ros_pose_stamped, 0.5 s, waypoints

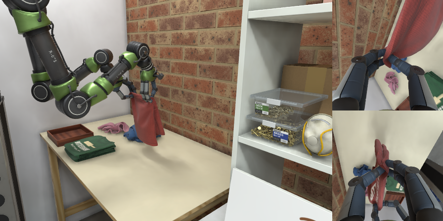R 534 -94 326, 0 0 -100, -88 -48 0, 0, tips 0 -13 144, 12 3 146, -12 2 146. L 501 53 326, 76 16 -62, -54 -38 -75, 1, tips 0 9 144, 12 -10 146, -12 -8 146. Base. Camera 93 -1135 587, 44 86 -27, 89 -46 0
right_pose: {position: {x: 0.5345, y: -0.0939, z: 0.3259}, orientation: {x: 0.861, y: -0.509, z: -0.002, w: 0.001}}
right_gripper: {position: 0.0000}
right_thumb: {thumb_x: 0.0000, thumb_y: -0.0130, thumb_z: 0.1436}
right_index: {index_x: 0.0115, index_y: 0.0027, index_z: 0.1461}
right_middle: {middle_x: -0.0115, middle_y: 0.0024, middle_z: 0.1463}
left_pose: {position: {x: 0.5012, y: 0.0526, z: 0.3258}, orientation: {x: -0.768, y: 0.472, z: -0.316, w: 0.296}}
left_gripper: {position: 0.0005}
left_thumb: {thumb_x: 0.0000, thumb_y: 0.0087, thumb_z: 0.1435}
left_index: {index_x: 0.0115, index_y: -0.0100, index_z: 0.1464}
left_middle: {middle_x: -0.0115, middle_y: -0.0079, middle_z: 0.1462}
base: {forward: 0.0000, left: 0.0000, turn_left: 0.000}

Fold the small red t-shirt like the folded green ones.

right_pose: {position: {x: 0.5340, y: -0.0953, z: 0.3261}, orientation: {x: 0.860, y: -0.509, z: -0.002, w: 0.000}}
right_thumb: {thumb_x: 0.0000, thumb_y: 0.0156, thumb_z: 0.1267}
right_index: {index_x: 0.0115, index_y: -0.0211, index_z: 0.1317}
right_middle: {middle_x: -0.0115, middle_y: -0.0218, middle_z: 0.1312}
left_pose: {position: {x: 0.5005, y: 0.0518, z: 0.3263}, orientation: {x: -0.768, y: 0.472, z: -0.316, w: 0.297}}
left_gripper: {position: 0.0000}
left_thumb: {thumb_x: 0.0000, thumb_y: -0.0198, thumb_z: 0.1257}
left_index: {index_x: 0.0115, index_y: 0.0131, index_z: 0.1343}
left_middle: {middle_x: -0.0115, middle_y: 0.0162, middle_z: 0.1329}
base: {forward: 0.0388, left: -0.1028, turn_left: -0.001}
